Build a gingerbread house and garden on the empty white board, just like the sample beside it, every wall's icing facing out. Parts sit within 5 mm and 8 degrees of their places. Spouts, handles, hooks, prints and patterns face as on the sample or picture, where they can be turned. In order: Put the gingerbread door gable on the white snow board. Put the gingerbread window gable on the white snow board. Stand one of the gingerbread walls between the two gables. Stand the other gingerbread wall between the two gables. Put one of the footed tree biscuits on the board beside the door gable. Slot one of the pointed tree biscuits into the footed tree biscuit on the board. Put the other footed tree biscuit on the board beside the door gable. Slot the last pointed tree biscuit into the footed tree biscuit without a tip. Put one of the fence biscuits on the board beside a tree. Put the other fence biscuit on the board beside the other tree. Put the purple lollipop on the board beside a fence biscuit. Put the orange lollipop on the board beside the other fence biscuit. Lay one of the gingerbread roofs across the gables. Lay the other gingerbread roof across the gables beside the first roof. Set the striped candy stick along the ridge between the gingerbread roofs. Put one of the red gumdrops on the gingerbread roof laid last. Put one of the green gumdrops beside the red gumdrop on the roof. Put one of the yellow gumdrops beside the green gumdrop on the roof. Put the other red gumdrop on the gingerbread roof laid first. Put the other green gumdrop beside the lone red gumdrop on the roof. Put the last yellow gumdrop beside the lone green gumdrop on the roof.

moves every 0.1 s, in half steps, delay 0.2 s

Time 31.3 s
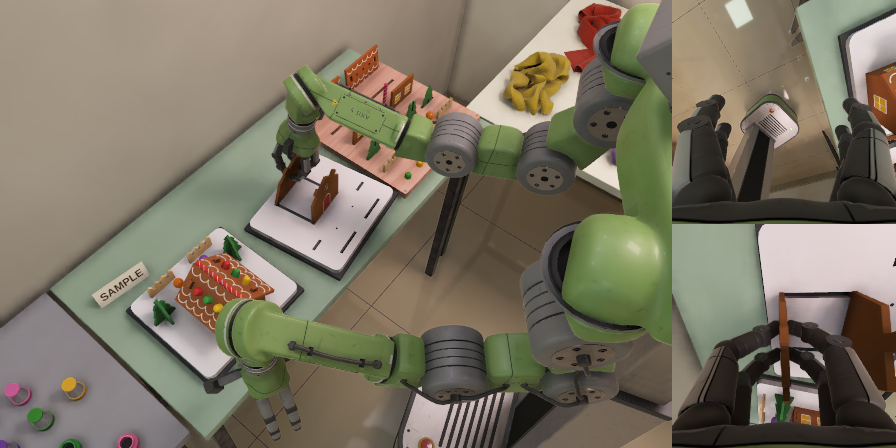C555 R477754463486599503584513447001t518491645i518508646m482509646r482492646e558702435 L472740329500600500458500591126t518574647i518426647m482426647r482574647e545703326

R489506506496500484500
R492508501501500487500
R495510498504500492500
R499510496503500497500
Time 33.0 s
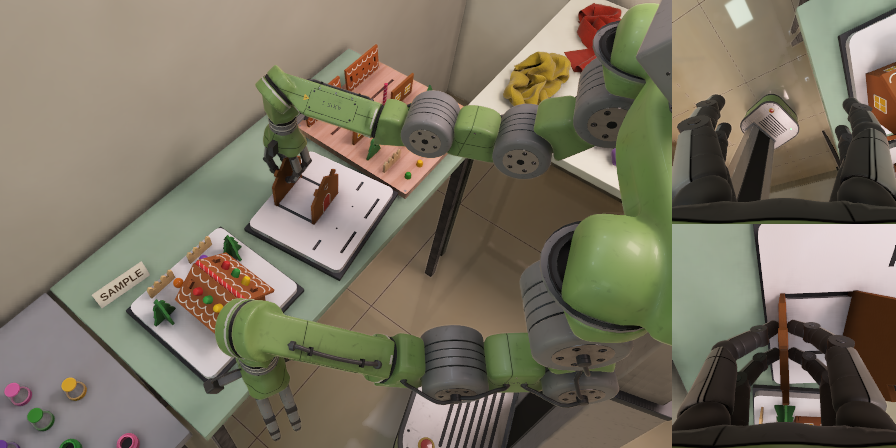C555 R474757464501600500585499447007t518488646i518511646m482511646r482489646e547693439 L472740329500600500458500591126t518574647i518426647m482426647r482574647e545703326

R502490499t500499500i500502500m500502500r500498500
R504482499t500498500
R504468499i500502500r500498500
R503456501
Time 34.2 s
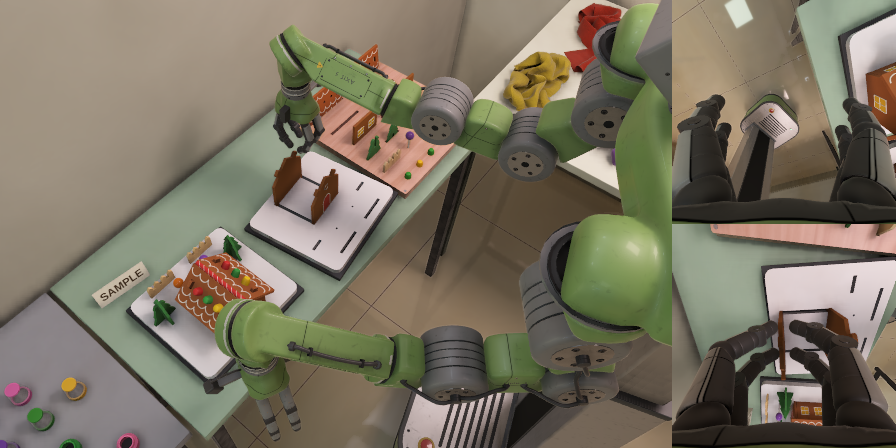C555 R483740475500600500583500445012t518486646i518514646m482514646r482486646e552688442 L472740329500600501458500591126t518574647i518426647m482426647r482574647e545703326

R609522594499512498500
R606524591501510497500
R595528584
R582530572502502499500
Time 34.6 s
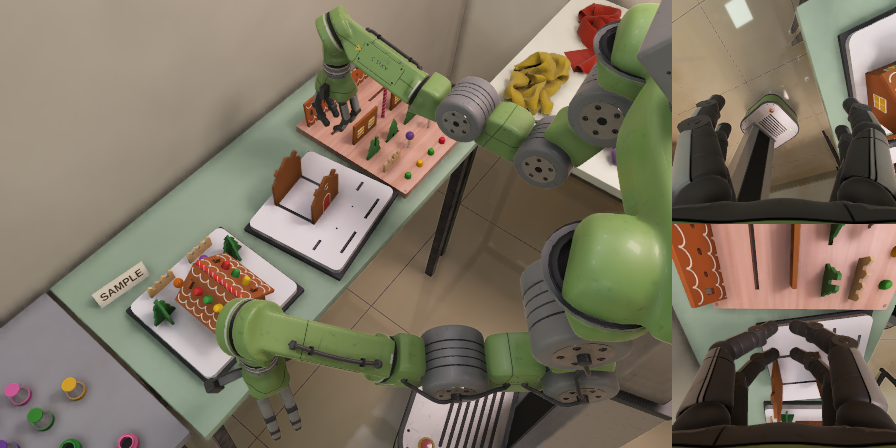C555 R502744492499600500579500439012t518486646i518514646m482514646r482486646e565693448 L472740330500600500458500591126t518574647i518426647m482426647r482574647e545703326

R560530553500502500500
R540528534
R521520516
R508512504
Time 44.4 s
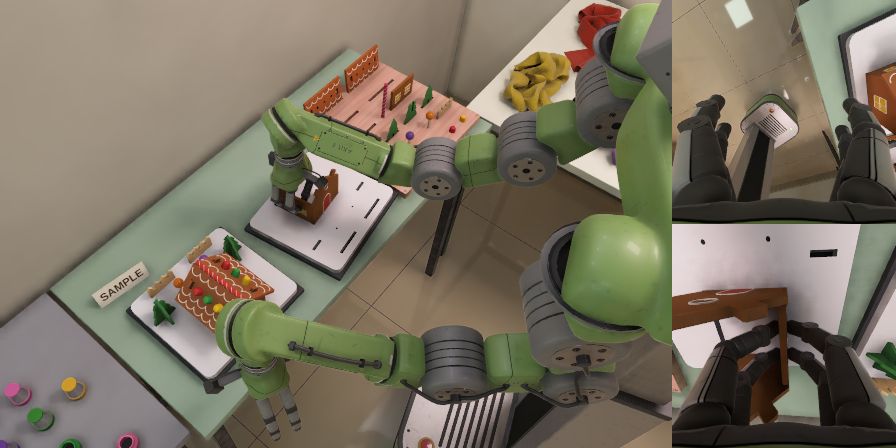C555 R478760444500600501447501415004t518490646i518510646m482510647r482490647e552713428 L472740329500600500458500591126t518574647i518426647m482426647r482574647e545703326

Rt500494500i500506500m500507500r500493500
Rt500492500i500509500m500509500r500490500
R503498501
Rr500495500
Rt500498501
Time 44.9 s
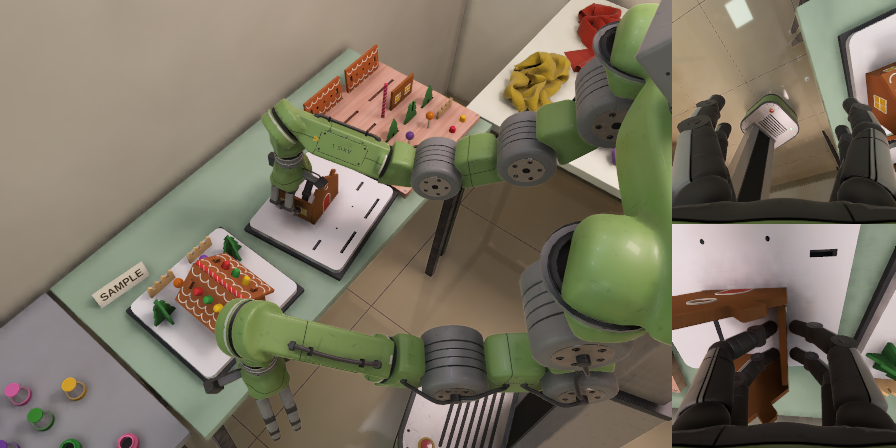C555 R478761444501600501447501415015t518484646i518515646m482516647r482485647e552713428 L472740329500600500458500591126t518574647i518426647m482426647r482574647e545703326

hold
hold
R503490501
R503480501
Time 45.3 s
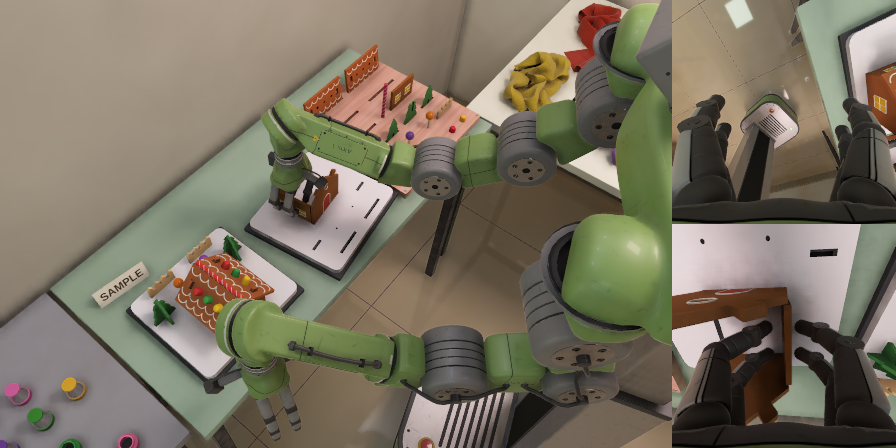C555 R478760444500600501447501415024t518480647i518520646m482520647r482480647e552713428 L472740329500600500458500591126t518574647i518426647m482426647r482574647e545703326

R504462500
R508444504500498500500
R516430515500494500500
R527428533500486500500
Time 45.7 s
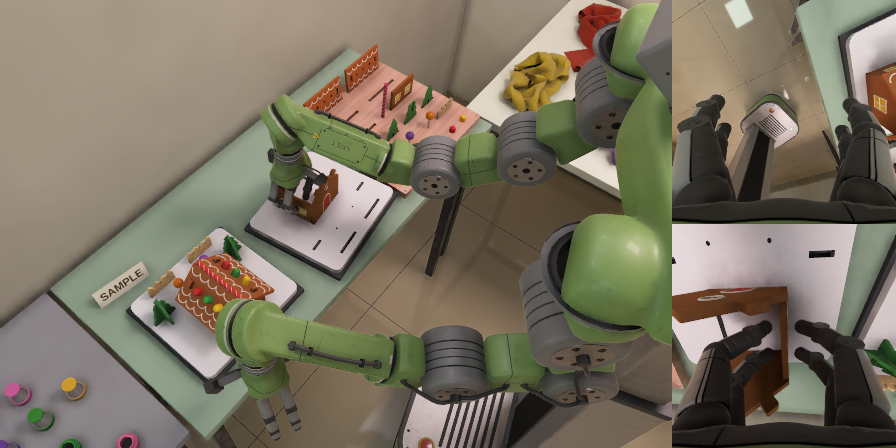C555 R478757445500600501447501415025t518480647i518520646m482520647r482480647e551712429 L472740329500600500458500591126t518574647i518426647m482426647r482574647e545703326

R543440554500476500500
R558454577500466500500
R571470595499458498500
R577482604499454498500
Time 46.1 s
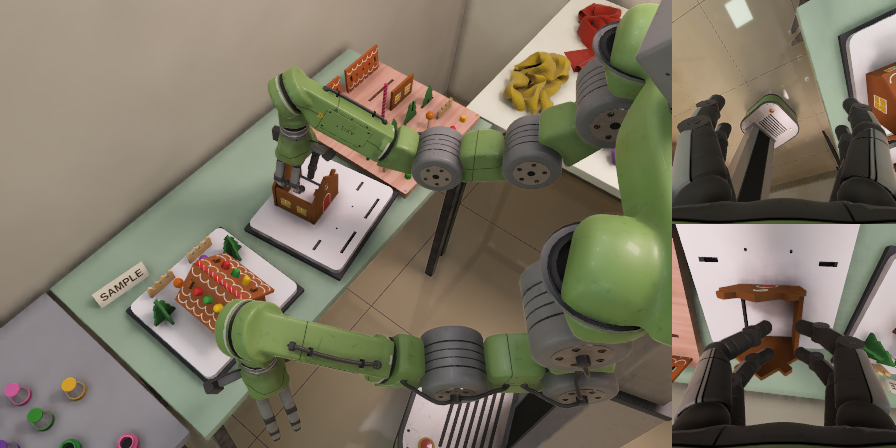C555 R482743451500600501456501410025t518480647i518520646m482521647r482480647e553708432 L472740329500600501458500591126t518574647i518426647m482426647r482574647e545703326

R578490608499452498500
R578490608499450498500
R578488608502450499500
R580488607502450499500
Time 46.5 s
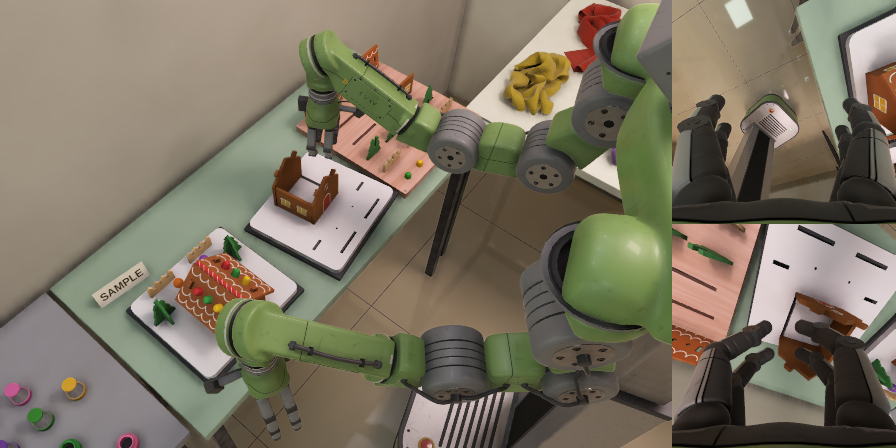C555 R497739471500600500485500401025t518480647i518520646m482521647r482480647e562704440 L472740329500600500458500591126t518574647i518426647m482426647r482574647e545703326

R580490607502450499500
R577490606500450500500
R577488606500450500500
R577488606502452499500
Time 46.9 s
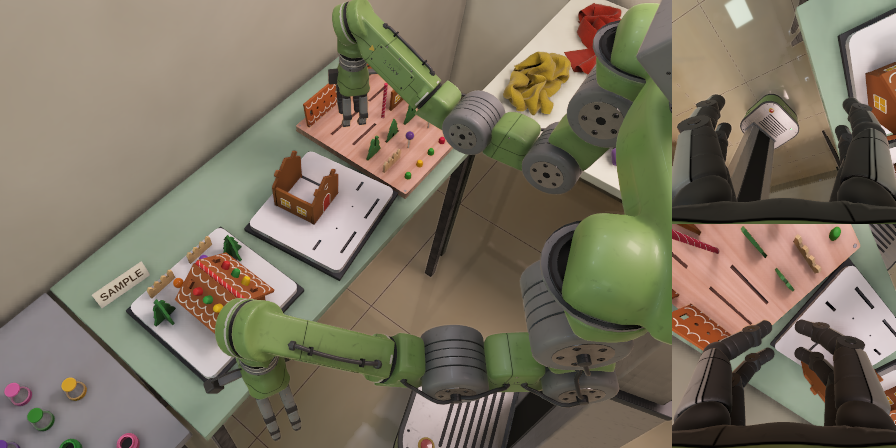C555 R513737493500600500520500402025t518480647i518520646m482521647r482480647e570700448 L472740329500600500458500591126t518574647i518426647m482426647r482574647e545703326

R579498603502454499500
R575506600502456499500
R571524595502460499500
R567540590502464499500
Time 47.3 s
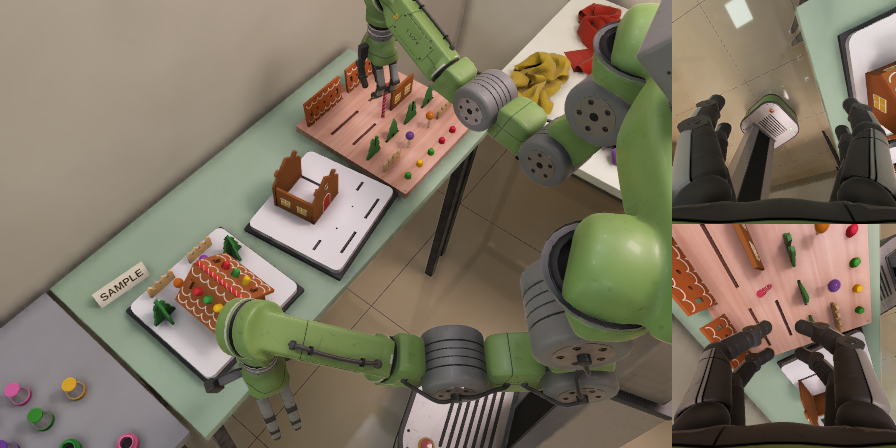C555 R528736515500600499552500415025t518480647i518520646m482521647r482480647e576695458 L472740330500600500458500591126t518574647i518426647m482426647r482574647e545703326

R558556577503472501500
R548560561503480501500
R534554541503486501500
R520540525502492499500
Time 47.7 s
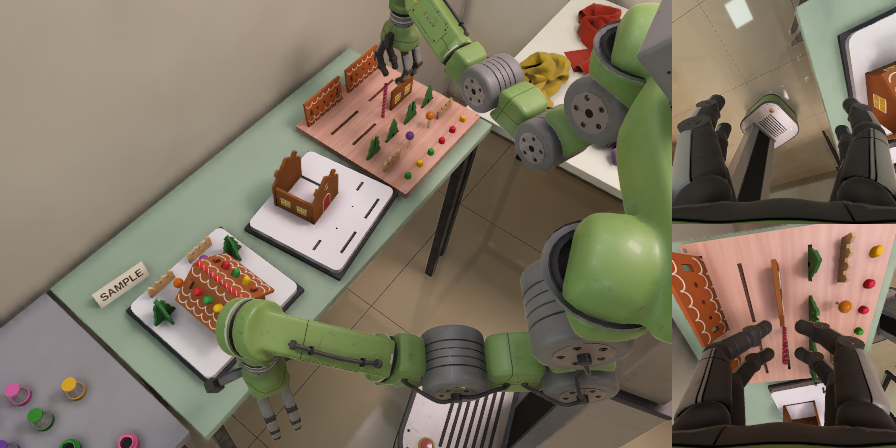C555 R542743534500600499572499431025t518480647i518520646m482520647r482480647e581695469 L472740330500600500458500591126t518574647i518426647m482426647r482574647e545703326

R507524508502496499500
R502512499
R500504496
hold
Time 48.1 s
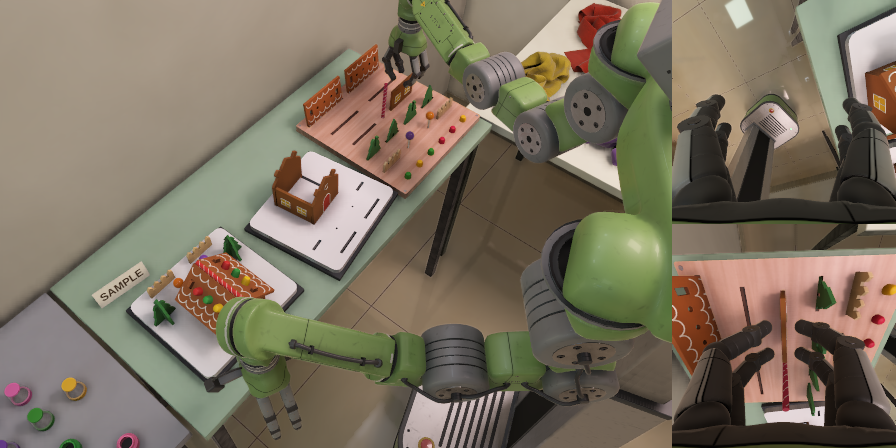C555 R547752540500600499577499436025t518480647i518520646m482520647r482480647e582697472 L472740330500600500458500591126t518574647i518426647m482426647r482574647e545703326

hold
hold
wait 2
R499498496
Re500460496
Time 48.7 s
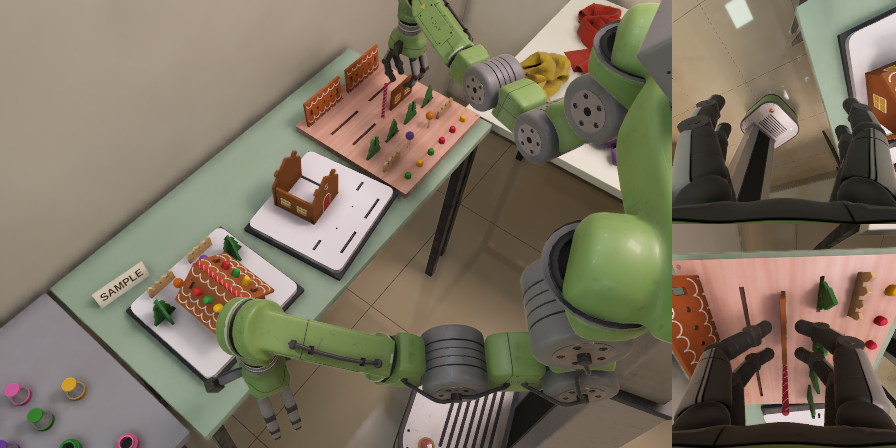C555 R547753540500600500577500436025t518480647i518520646m482520647r482480647e582698472 L472740330500600500458500591126t518574647i518426647m482426647r482574647e545703326

hold
hold
R503518497501500502500t500506500i500495500m500495500r500505500
R503538497
R502544495t500506500m500495500r500505500
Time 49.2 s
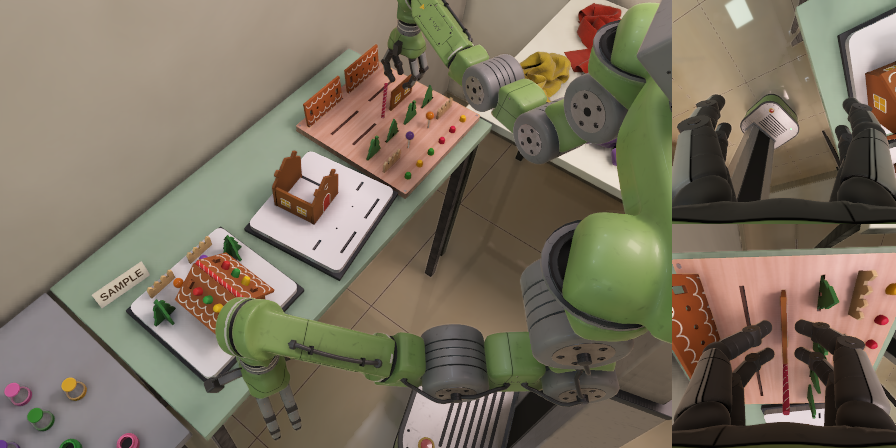C555 R546753540500600500577500436025t518480647i518520646m482520647r482480647e582698472 L472740330500600500458500591126t518574647i518426647m482426647r482574647e545703326

R501532497t500506500i500495500m500494500r500505500
R501518497t500506500i500495500m500495500r500505500
Rt500506500m500494500r500505500
Rt500506500i500495500m500494500r500506500
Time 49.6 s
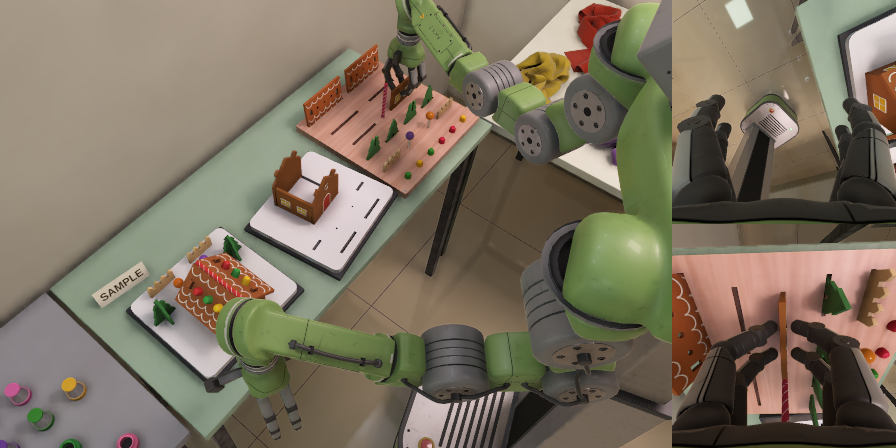C555 R547761540500600500577500436013t518486647i518515646m482515647r482485647e583701471 L472740330500600500458500591126t518574647i518426647m482426647r482574647e545703326

Rt500501500i500495500m500494500r500506500
Ri500499500m500499499r500506500
Rt500506497i500495498m500494497r500505498
Rt500513494i500487494m500486493r500513493
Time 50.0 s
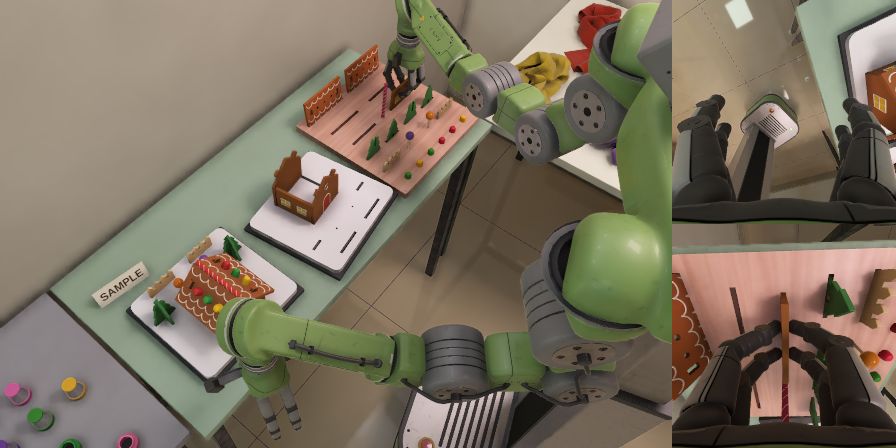C555 R547762540499600500577500436004t518491648i518511647m482511648r482490647e583702471 L472740330500600500458500591126t518574647i518426647m482426647r482574647e545703326

Rt500518491i500479489m500476488r500520488
Rt500518491i500476487m500474486r500522487
R501494497m500475487r500521489
R501488497
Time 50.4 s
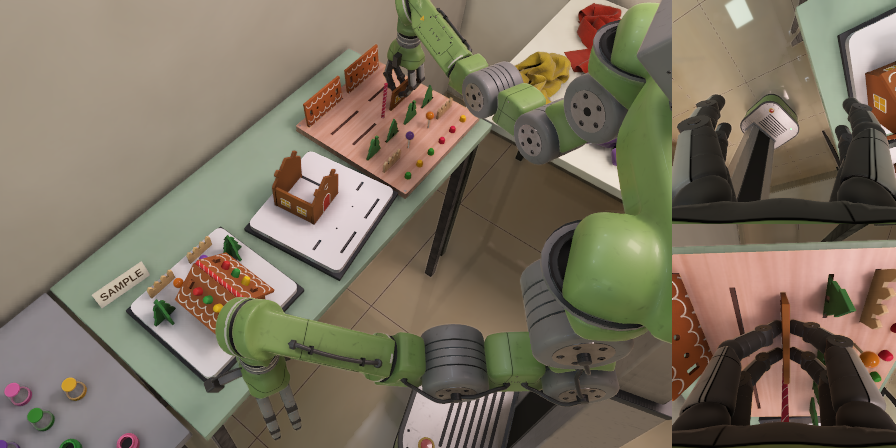C555 R547762540499600500577500436002t518493647i518510646m482510647r482493646e583702471 L472740330500600500458500591126t518574647i518426647m482426647r482574647e545703326

R501482497i500477488
R501476497
R501470497
R499466498
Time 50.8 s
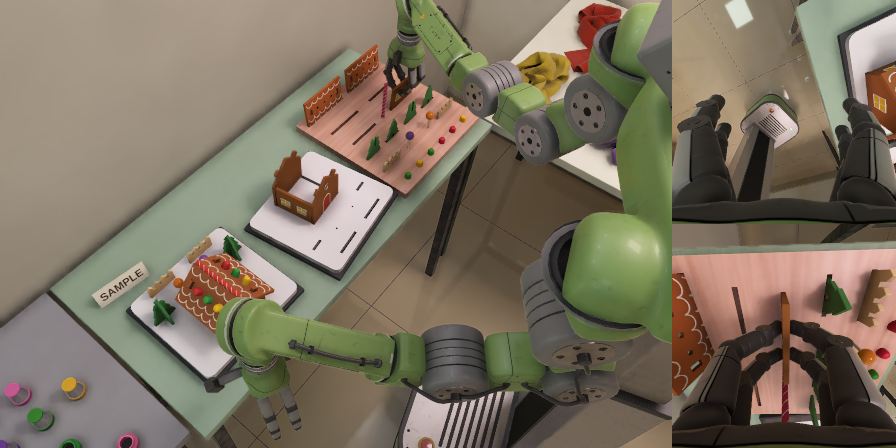C555 R547760540500600500577500436001t518493646i518510646m482510647r482493646e583701471 L472740330500600500458500591126t518574647i518426647m482426647r482574647e545703326

R487468499500494500500
R470472498498486501500
R439478497496472501500
R413482496497460503500
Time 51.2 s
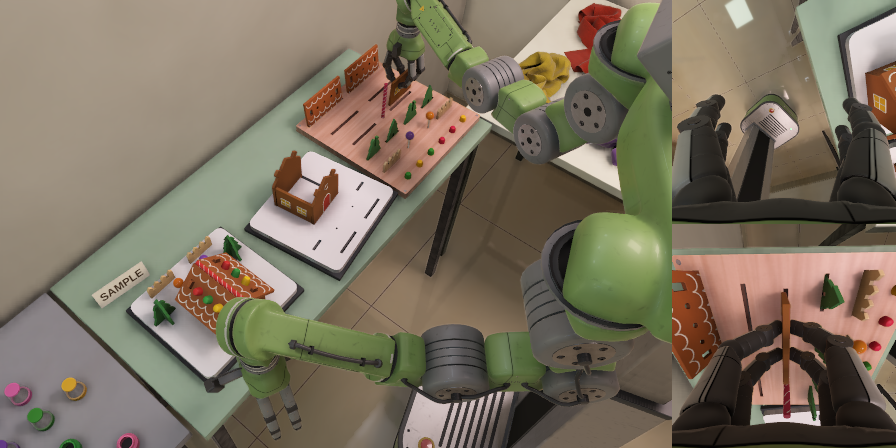C555 R545754540499600500579501438001t518493646i518510646m482510647r482493646e582699472 L472740330500600500458500591126t518574647i518426647m482426647r482574647e545703326

R395486481498446505500
R394492462498438505500
R407494432496432508500
R423496407496430508500
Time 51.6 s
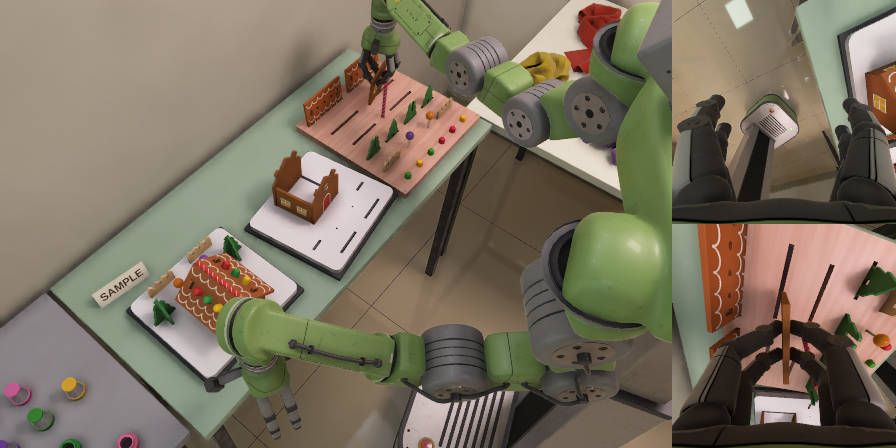C555 R527751538498600497594501465001t518493646i518510646m482510647r482493646e573690476 L472740330500600500458500591126t518574647i518426647m482426647r482574647e545703326

R441498385497430510500
R451498373497428510500
R455500367497428510500
R455500365497428510500
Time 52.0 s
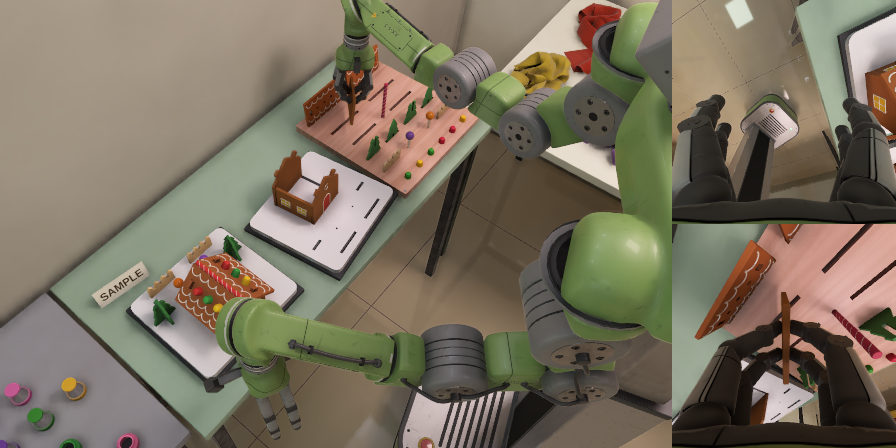C555 R511751519495600493599506514001t518493646i518510646m482510647r482493646e566691468 L472740330500600500458500591126t518574647i518426647m482426647r482574647e545703326

R453502366496430512500
R454500370496432512500t500516492i500476487
R461504382498438511500
R467506399499448509500
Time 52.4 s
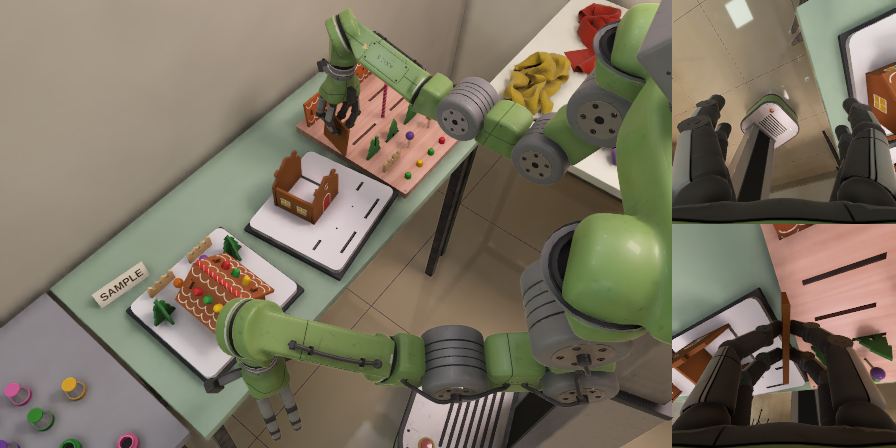C555 R501751491493599489579513560001t518493646i518510646m482510647r482493646e567697453 L472740329500600500458500591126t518574647i518426647m482426647r482574647e545703326

R477512425498462507500
R485512452498476505500
R494512479
R500508494498496501500
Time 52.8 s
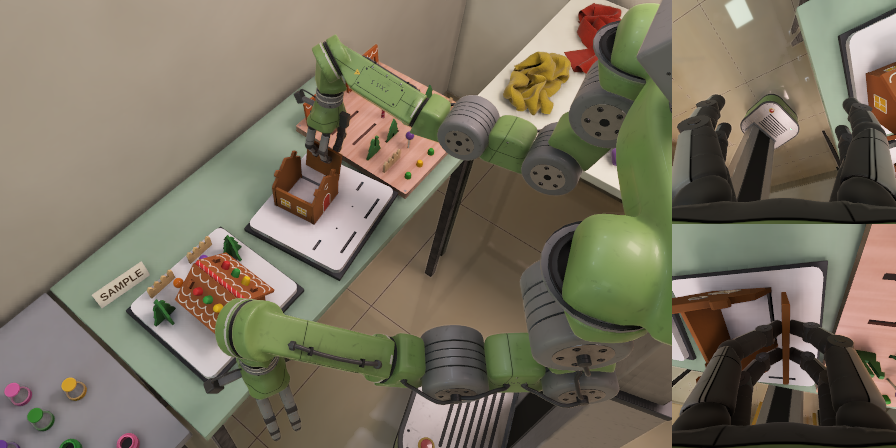C555 R495753473491599486554517583001t518493646i518510646m482510647r482493646e566700443 L472740329500600500458500591126t518574647i518426647m482426647r482574647e545703326

hold
hold
hold
hold
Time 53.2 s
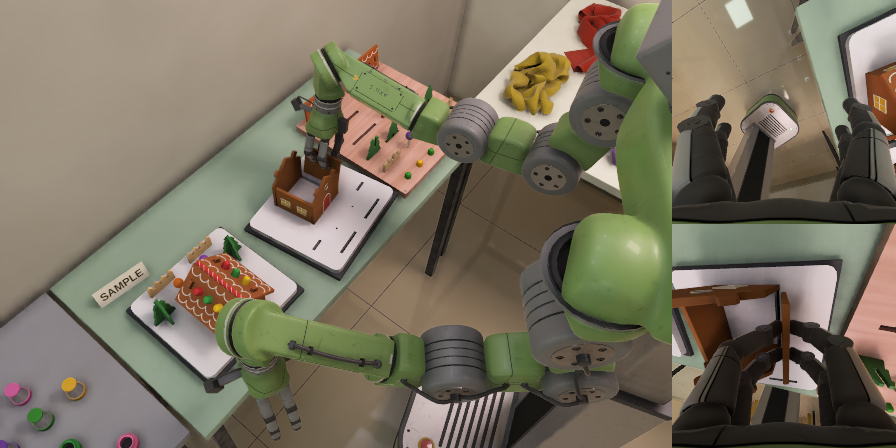C555 R494755471491598485551518584001t518493646i518510646m482510647r482493646e566701442 L472740330500600500458500591126t518574647i518426647m482426647r482574647e545703326

hold
hold
R504500500
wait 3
R497498492504500499500
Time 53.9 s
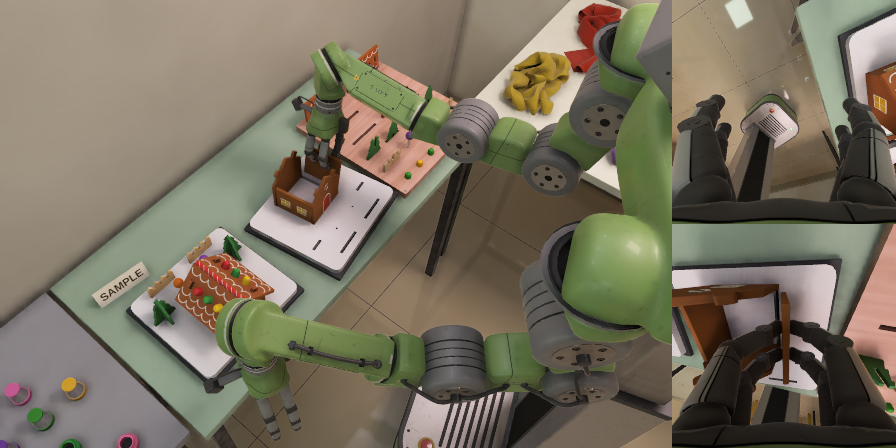C555 R494755471491598485551518584001t518493646i518510646m482510647r482493646e566701442 L472740329500600500458500591126t518574647i518426647m482426647r482574647e545703326

R493498486508498497500
R491500482
R493502486
R496504489
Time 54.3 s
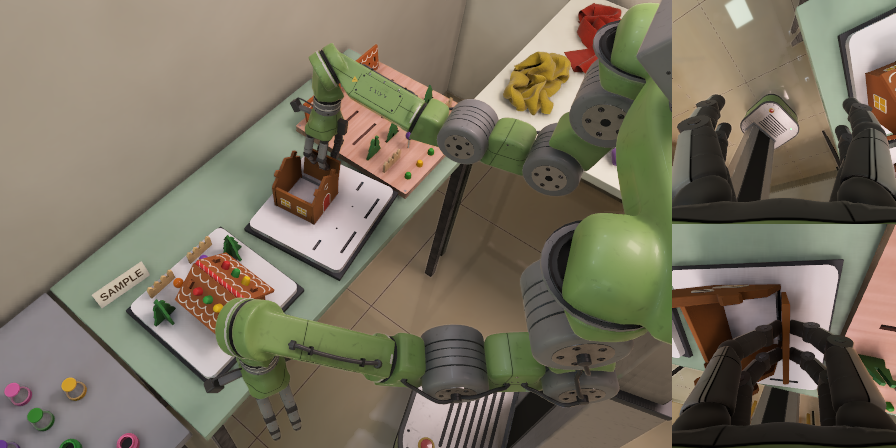C555 R493755470492599487551515585001t518493646i518510646m482510647r482493646e566701441 L472740330500600500458500591126t518574647i518426647m482426647r482574647e545703326

R498506494
R501506497
R502504499
R504502500
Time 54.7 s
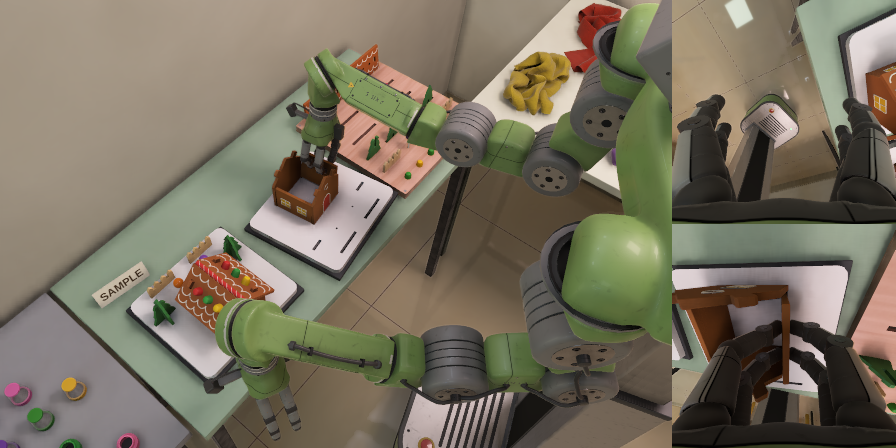C555 R492756468493599488550514585001t518493646i518510646m482510647r482493646e565701440 L472740329500600500458500591126t518574647i518426647m482426647r482574647e545703326

R504502500
R505500502
R504500505
R505500507502500499500
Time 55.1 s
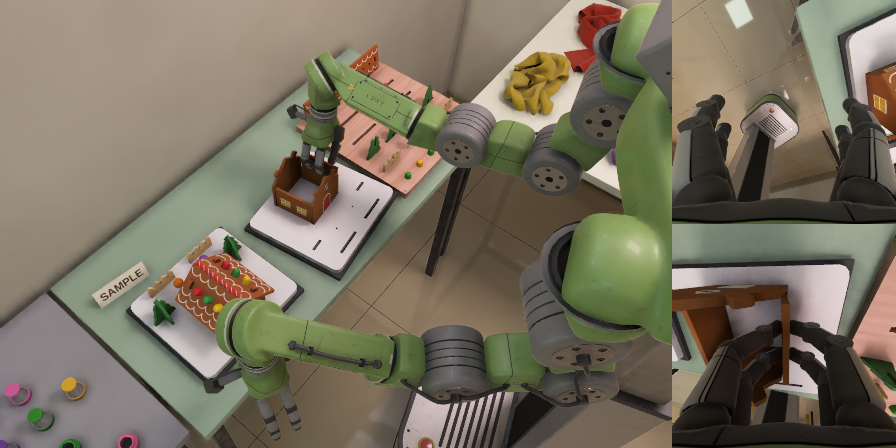C555 R492757468493599488550514585001t518493646i518510646m482510647r482493646e565702440 L472740329500600500458500591126t518574647i518426647m482426647r482574647e545703326

R503500503504500499500
R500500496511500494500
R495502487517500489500
R492506484519500489500t500515493
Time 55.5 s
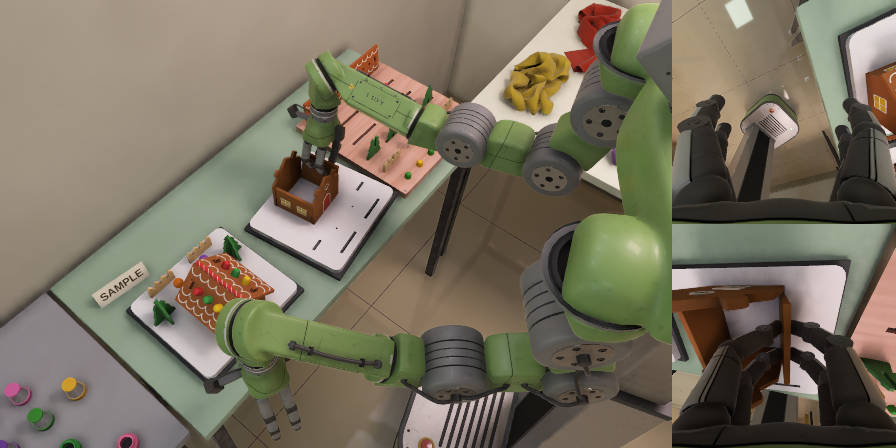C555 R492757469493599489550513585001t518493646i518510646m482510647r482493646e565702440 L472740329500600500458500591126t518574647i518426647m482426647r482574647e545703326

R493510486517500489500
R497510491512500493500
R500508494
R504504499
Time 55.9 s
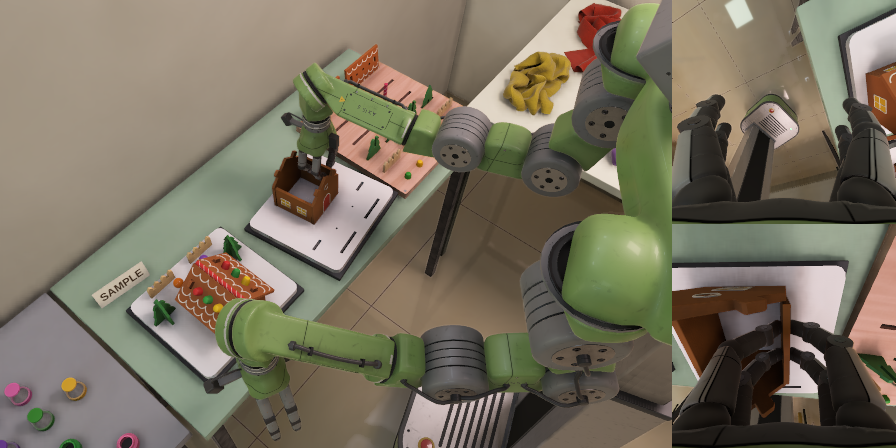C555 R491759466500600500551499586001t518493647i518510646m482510647r482493646e562701436 L472740329500600500458500591126t518574647i518426647m482426647r482574647e545703326

hold
hold
hold
R502500499t500512495i500481491m500481491r500516492
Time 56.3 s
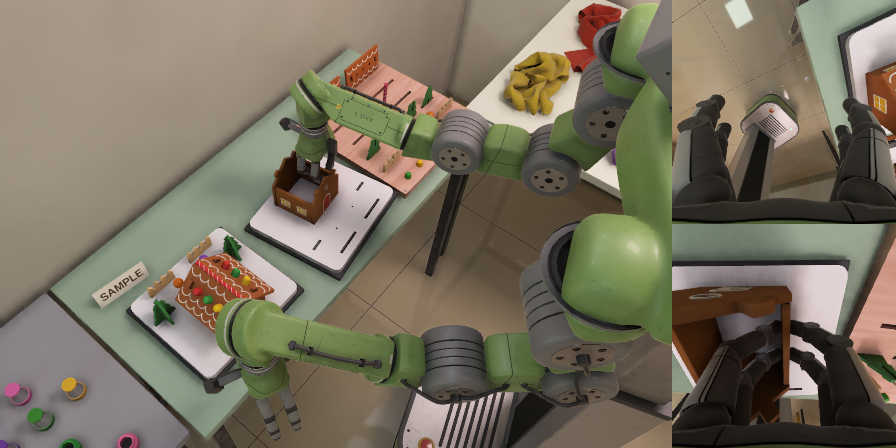C555 R491760466502600503551496586001t518493647i518510646m482510647r482493646e562702435 L472740329500600500458500591126t518574647i518426647m482426647r482574647e545703326

Rt500504499i500493498m500493498r500506498
R502498499t500499500i500501500m500501500r500499500
Rt500499500i500501500m500501500r500499500
Rt500498499i500502499m500502499r500499499
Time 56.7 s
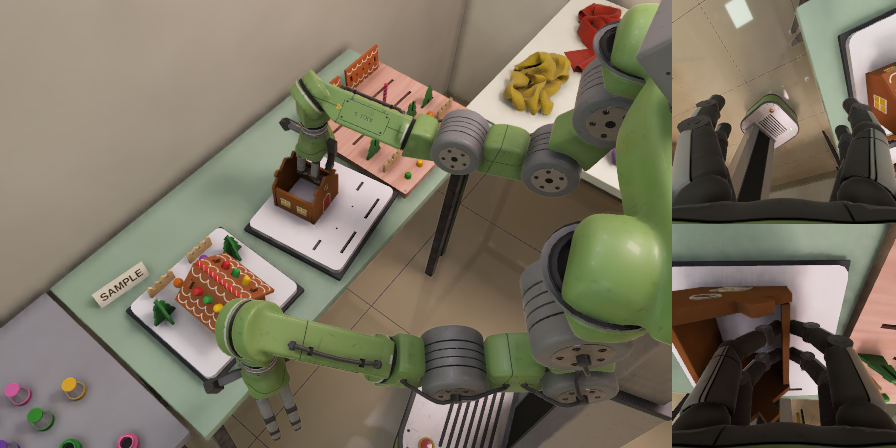C555 R491760466502600503551497586003t518492647i518511647m482510647r482492647e562702435 L472740329500600500458500591126t518574647i518426647m482426647r482574647e545703326

Rt500498499i500502499m500502499r500498499
Rt500493499i500505499m500505499r500495499
Rt500488500i500511500m500510500r500489500
Rt500488500m500510500r500488500
Ri500506501r500491501
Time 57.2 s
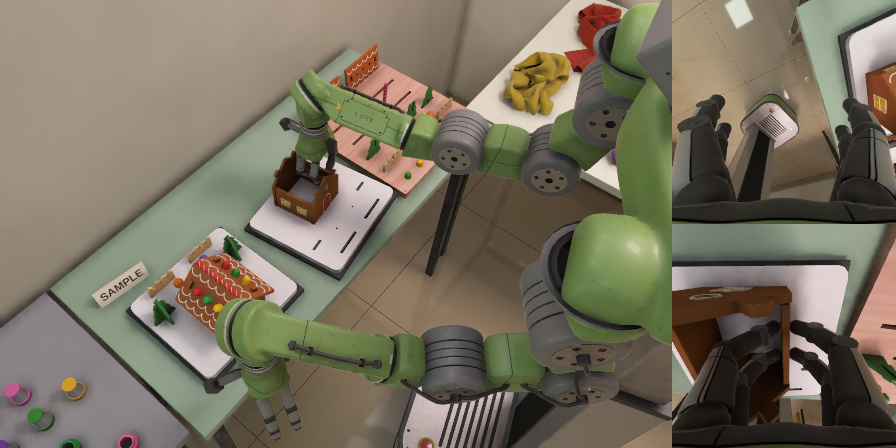C555 R491760466502600503551497586012t518487646i518515646m482514646r482488646e562702436 L472740329500600500458500591126t518574647i518426647m482426647r482574647e545703326

hold
hold
hold
R502492499
R502482499498502501500
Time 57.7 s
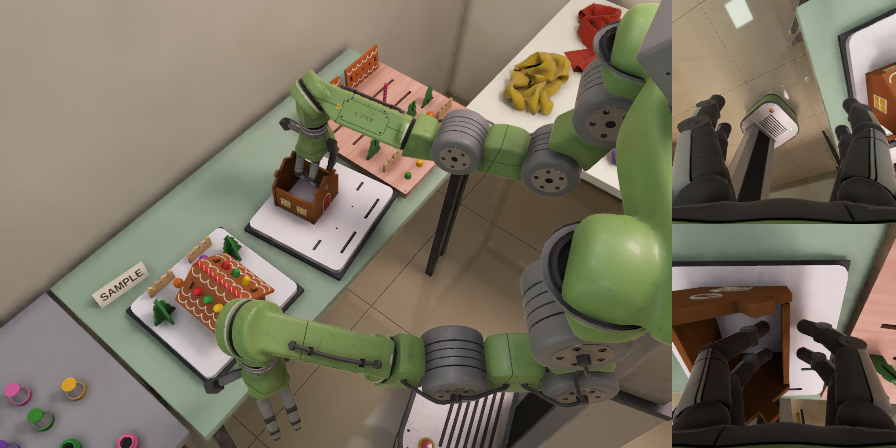C555 R491760466502600503551497586030t518477646i518523647m482523646r482478647e562702435 L472740329500600500458500591126t518574647i518426647m482426647r482574647e545703326

R504470500498508501500
R508462499500516500500
R512454498501530502500
R517454500501544502500
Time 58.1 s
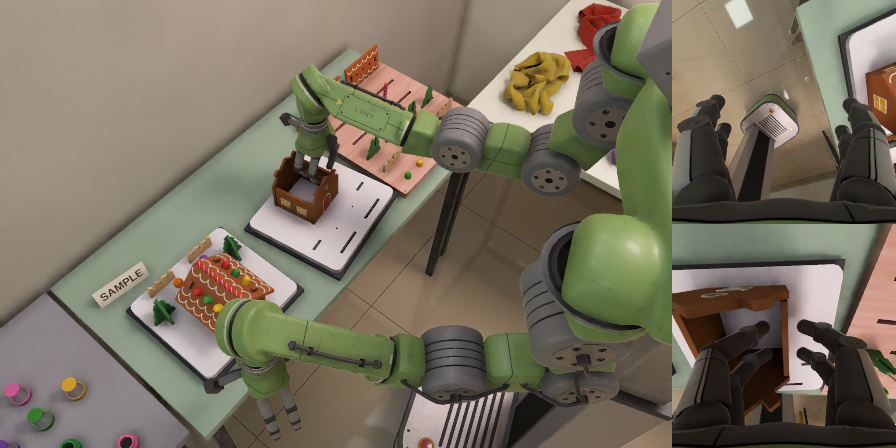C555 R491756466501600502554497584030t518477646i518523647m482523646r482478647e562700436 L472740329500600500458500591126t518574647i518426647m482426647r482574647e545703326

R524462508501558502500
R531474514498566501500
R543486525498570501500
R551496534498570501500
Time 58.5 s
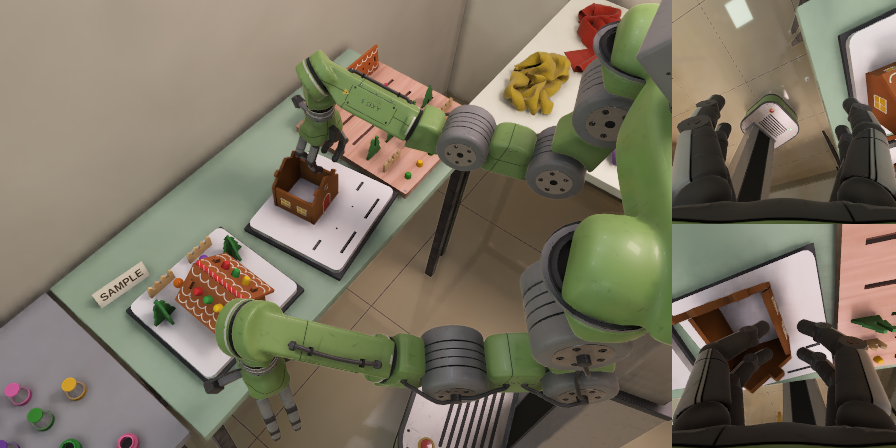C555 R495748467501600503579498562030t518477646i518523647m482523646r482478647e564699435 L472740329500600500458500591126t518574647i518426647m482426647r482574647e545703326

R556504543501570502500
R560508546501570502500
R560508548500570500500
R560508548498570501500
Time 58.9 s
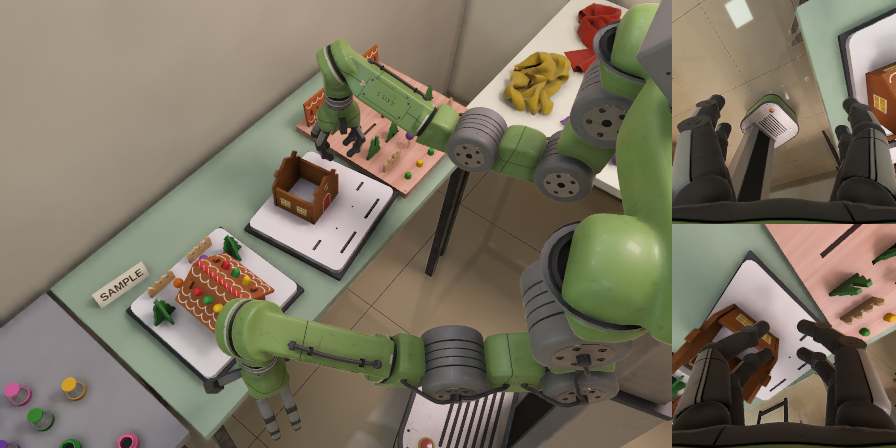C555 R505748474500600502599500516030t518477646i518523647m482523646r482478647e570702437 L472740329500600500458500591126t518574647i518426647m482426647r482574647e545703326

R560508548498570501500
R562510547500568500500
R557512545500560500500
R548516538500550500500e519512510
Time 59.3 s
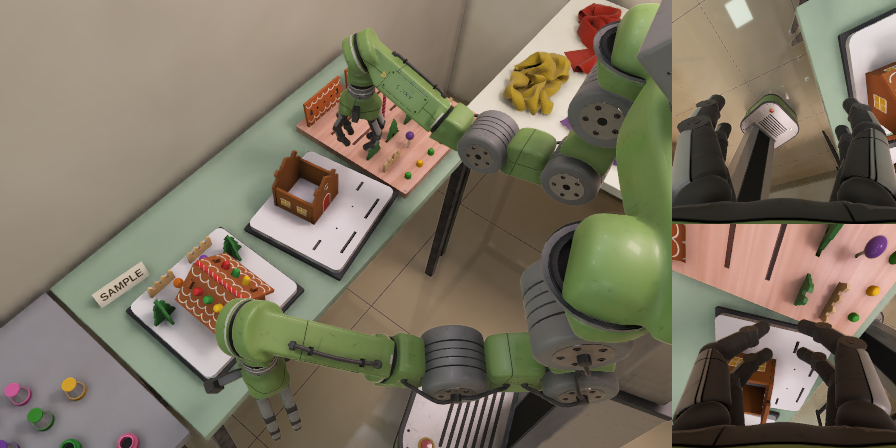C555 R517749484499600500594501467030t518477646i518523647m482523646r482478647e577707440 L472740329500600500458500591126t518574647i518426647m482426647r482574647e545703326

R535518525500536500500e514508508
R523516515500524500500
R511514507
R503510503
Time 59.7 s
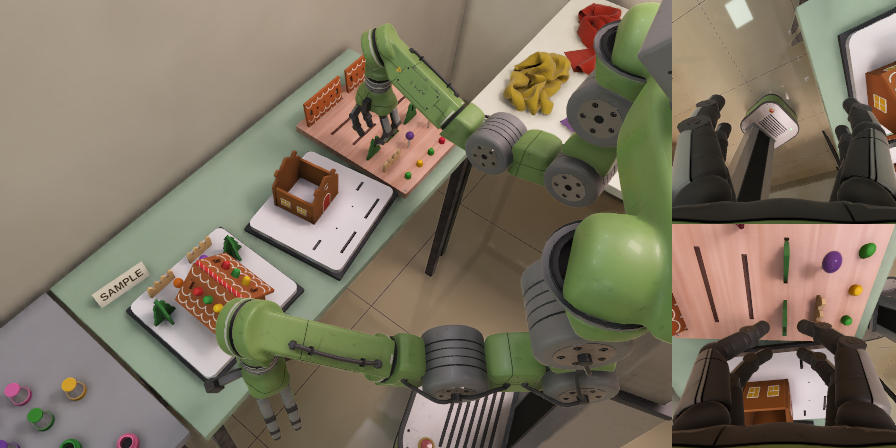C555 R526753491499600500579501438030t518477646i518523647m482523646r482478647e582710442 L472740330500600500458500591126t518574647i518426647m482426647r482574647e545703326

hold
R502500499500500500500
hold
hold
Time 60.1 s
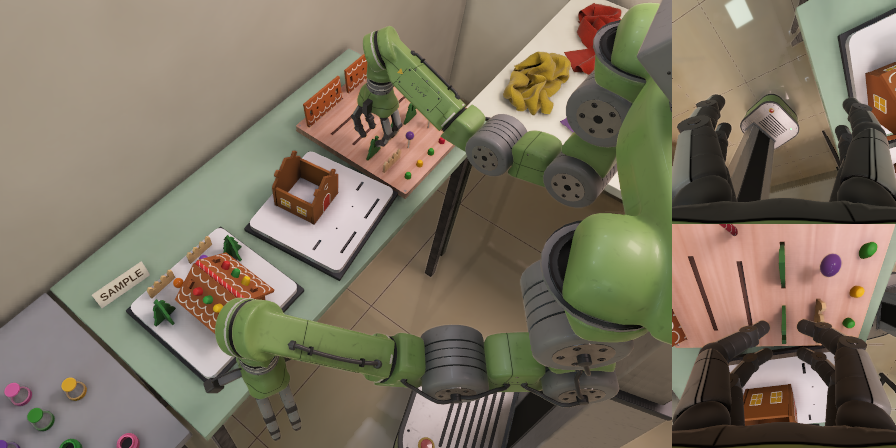C555 R526755492499600500577500436030t518477646i518523647m482523646r482478647e582711442 L472740330500600500458500591126t518574647i518426647m482426647r482574647e545703326

R502520499t500502500i500496500m500498500r500503500
R502542499t500505500i500494500m500496500r500505500
R501558497r500505500
R501556497t500504500i500494500m500496500r500505500
R502546499t500504500i500494500m500496500r500505500
